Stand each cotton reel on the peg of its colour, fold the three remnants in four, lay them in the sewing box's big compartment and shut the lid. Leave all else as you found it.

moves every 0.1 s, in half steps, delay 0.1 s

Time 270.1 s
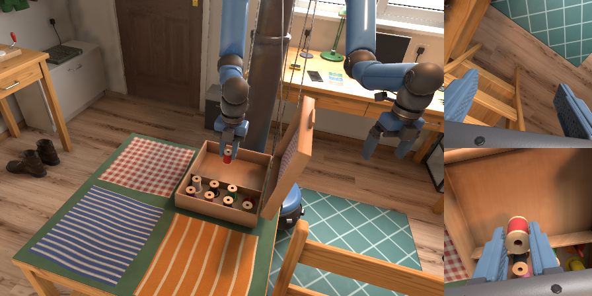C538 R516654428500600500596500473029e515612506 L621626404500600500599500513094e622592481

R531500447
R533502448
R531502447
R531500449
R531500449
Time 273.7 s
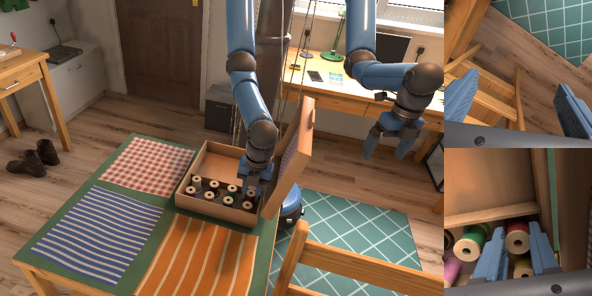C538 R534669399500600499596500473029e522599477 L621626404500600500599500513094e622592481

R500504500502502500510
R500504500502502500507
R500504500500500500500
hold
hold
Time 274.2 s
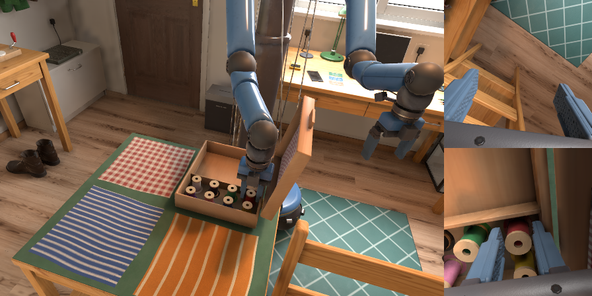C538 R534669399500600500596500472036e522599477 L621626404500600500599500513094e622592481

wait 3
R500498500 L500498500
R500488500e500486500 L500488500e500484498
R500472500e500468500 L500472500e500466498
R500460500e500458500 L500458502e500456498
R500456500e500458502 L500456502e500456498
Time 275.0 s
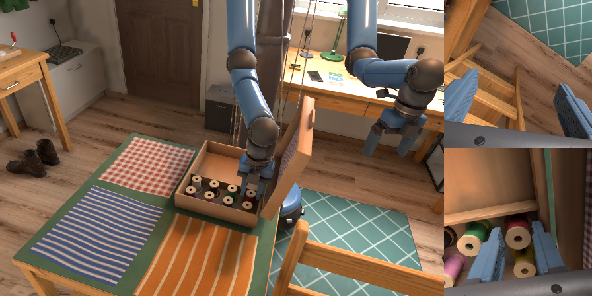C538 R534666398500600500596500472036e522596477 L621624404500600500599500513094e622588481

R500462500e500460500 L500462502e500458498
R500474500e500466500 L500474500e500464498
Re500482500
hold
hold
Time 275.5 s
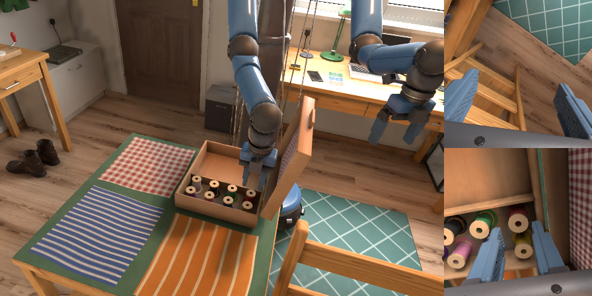C538 R534656399500600500596500472036e522586477 L621614404500600500599500513094e622579481

hold
hold
R499500508500492500524 L498512512500508500466
R498500516500482500500 L495524524500516500500
R497498524500472500500 L493538535500522500500
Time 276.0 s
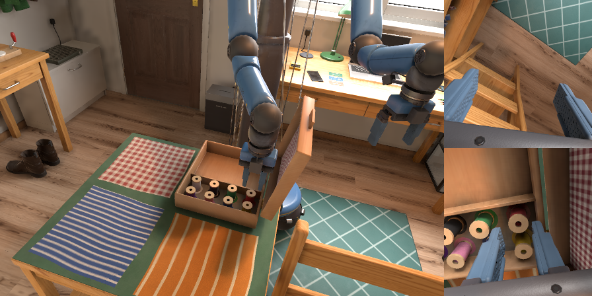C538 R534656399500600500597500475036e522587477 L621615405500600500599500511094e622580482

R496498530500466500500 L493546541500528500500
R496498532500464500500 L492548545500530500500
R496498532500464500500 L492548547500530500500
R496498532500464500500 L492548547500530500500
R496498532500464500500 L490546547500530500500
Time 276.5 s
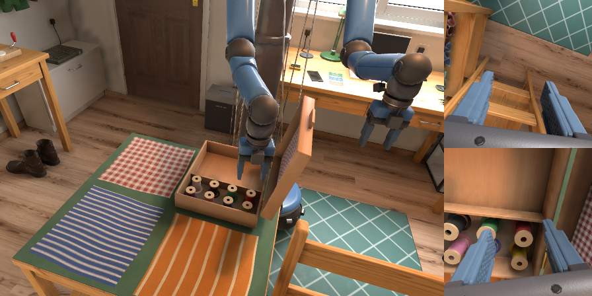C538 R533655407500600500600500506060e521592486 L619626416500600500599500485060e621589494

R496498532500464500500 L490542549500530500500
R496498530500464500500 L489540553500530500500
R496498532502464500500 L487536555500530500500
R496498532500464500500 L485532557500530500500
R494498531500464500500 L485528559500528500500
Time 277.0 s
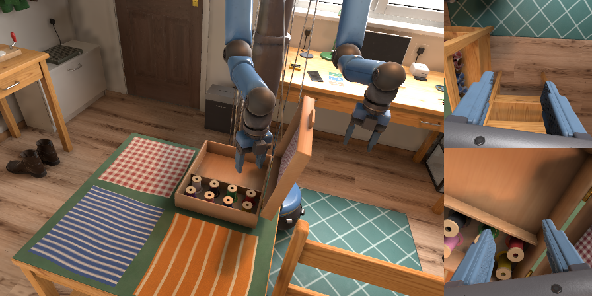C538 R532654416500600500592500540060e520596495 L616637430500600500590500457060e620596509

R494498531500464500500 L485526559500528500500
R496498530500466500500 L483526558502528500500
R496498530500466500500 L479524558502528500500
R496500532500464500500 L475522555500526500500
R496498532500464500500 L469518553500526500500
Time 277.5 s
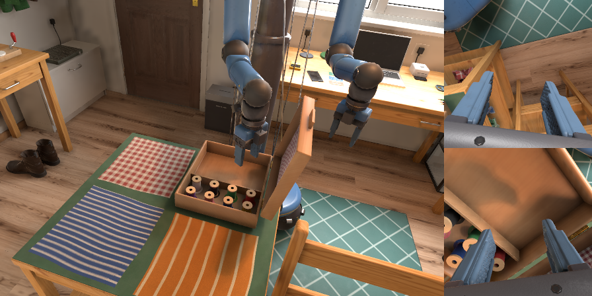C538 R530653423500600500575500566060e518599504 L612644445500600500577500436060e620601525

R496498532500464500500 L463514550500528500500
R496498532502464500500 L458512547500530500500
R496498532502464502500 L454510545502528500500
R496498530500464500500 L450508542502528502500
R496498530500464500500 L448508542500528502500
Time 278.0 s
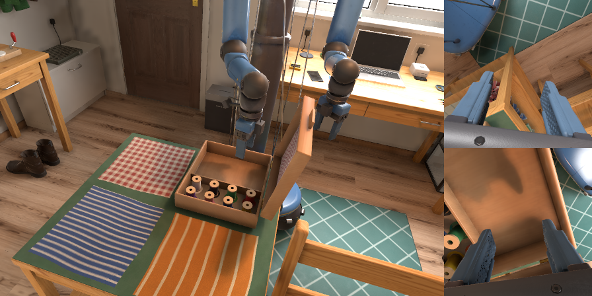C538 R529651432500600500547500588060e517601512 L602647459501600500556499417060e621602537

R494498531500464500500 L448506542500526500500
R496500532500464500500 L447506540500526500500
R496498532500464500500 L447506540500526502500
R496498532500464500500 L448506542502526502500
R496498530500466500500 L451506540502526500500
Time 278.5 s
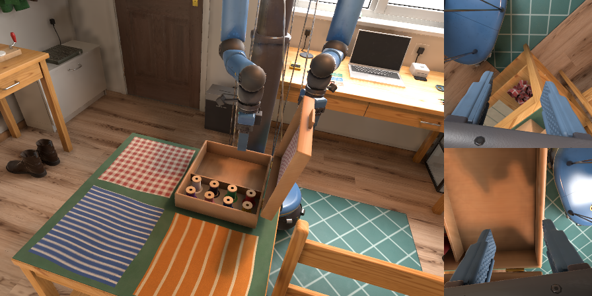C538 R528650441500600500514500599060e516602521 L587649471500600500533499406060e623602542

R497500524500472500500 L458506533500522500500
R498500518500480500500 L469504524500516502500
R499500510500488500500 L484504512
L496504503502502500500
hold
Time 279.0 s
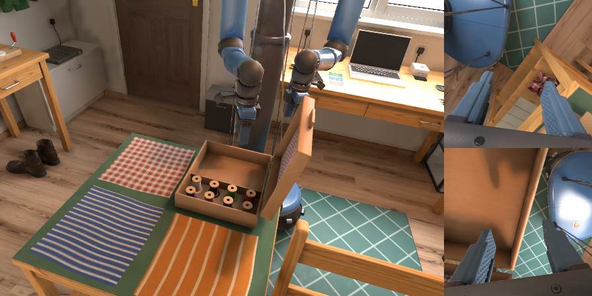C538 R527649448500600499486501599060e515602526 L576649479500600500514500401060e624602543

hold
hold
hold
hold
L500504500
hold
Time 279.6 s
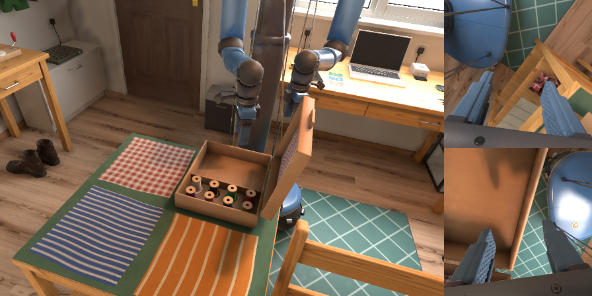C538 R527649448500600500486500599060e515602526 L576649479500600500513500401060e623602543

hold
hold
B502496496
B508485485
B515473473
B518467467
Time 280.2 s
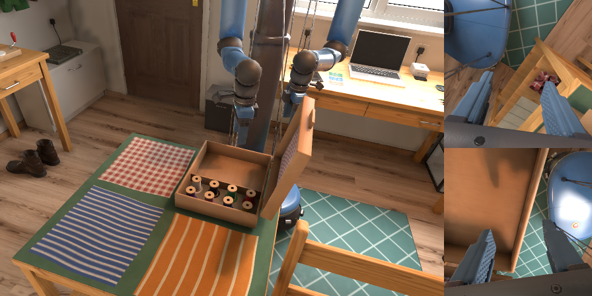C538 R523649447500600499488501599060e512602526 L573649478499600500511500401060e621602540

L487504492 B516469469
B510480481
hold
B500501499
B500501499
